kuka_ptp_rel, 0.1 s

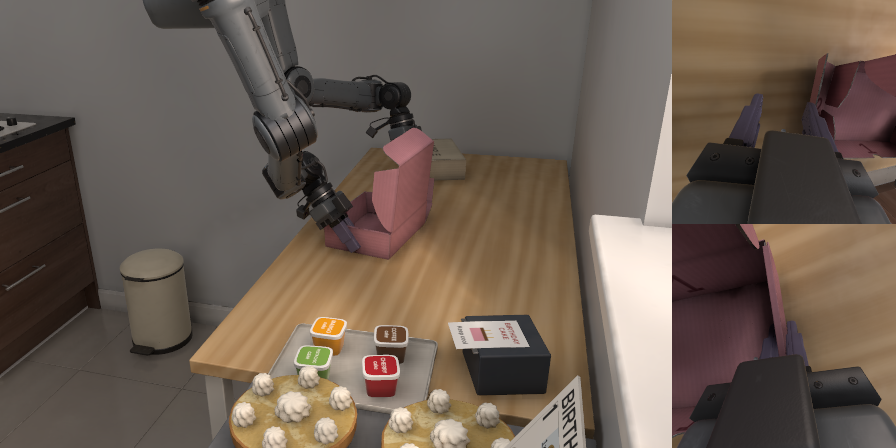R joints 22 -4 -116 63 47 -84 92, 269 44 21, 58 -25 -78, -41 -91 -1, 10. L joints 7 -3 49 81 -77 -75 4, 414 354 94, 25 -29 -92, -42 -89 17, 53. Torso joints 695. Base. Camera 323 -1293 648, -7 92 -39, 100 6 -2

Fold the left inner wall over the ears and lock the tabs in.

R: PTP_REL {A1 0.08, A2 0.08, A3 -0.02, A4 0.12, A5 0.04, A6 -0.05, A7 -0.04}
R: GRIP(1.1)
L: PTP_REL {A1 -1.33, A2 2.42, A3 -3.62, A4 -0.15, A5 -0.47, A6 3.12, A7 3.76}
L: GRIP(53.5)
